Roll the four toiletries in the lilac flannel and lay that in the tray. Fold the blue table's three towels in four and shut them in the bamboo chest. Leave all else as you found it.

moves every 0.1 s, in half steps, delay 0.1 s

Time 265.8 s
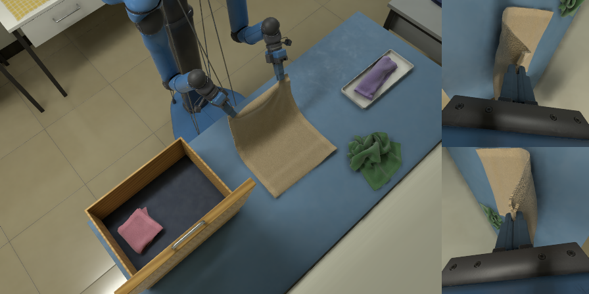C564 R492847455559574469451564559005e419861514 L545847498520574436549436441004e501861582

hold
R499498502
hold
R500500500 L500500500
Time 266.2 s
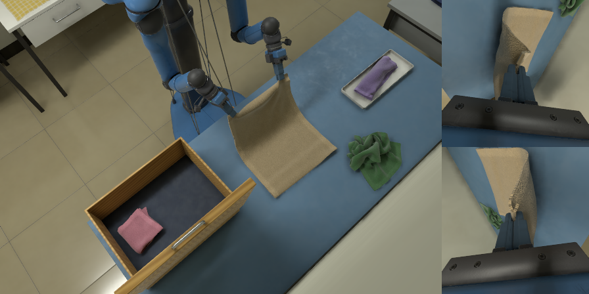C564 R492847455560574469451564559005e419861514 L544847499520574436549436441004e501861582

hold
hold
hold
hold
hold
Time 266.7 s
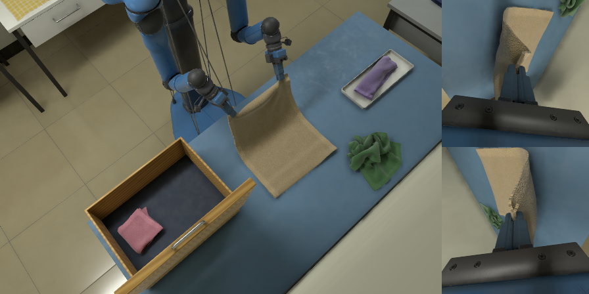C564 R492847455560574469451564559005e419861514 L544847499520574436549436441004e501861582

R515466483493500494500 L515466483495500495500
R528432466487500488500 L530432467489500489500
R535420458485500487500 L536420458485500487500
R535422456485500487500 L535422458485500487500
